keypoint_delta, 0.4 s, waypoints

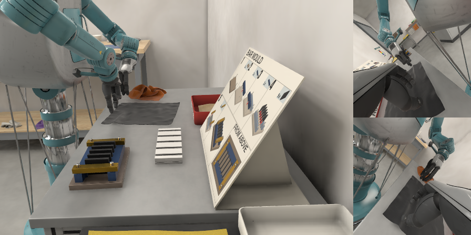R -236 327 1041, 0 100 0, 12 0 99, 20, tips 15 23 125, 15 72 126, 6 43 74. L -221 320 1228, 1 98 -18, -3 18 98, 35, tips 15 -21 124, 21 -72 125, 4 -71 125. Base. Camera 383, -1 34 94, 100 3 0

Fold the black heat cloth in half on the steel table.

R509491499501501503500501494t500500500i500500500m499500500 L507490493500498508499504516t500500500i500500500m500500500 B500500500
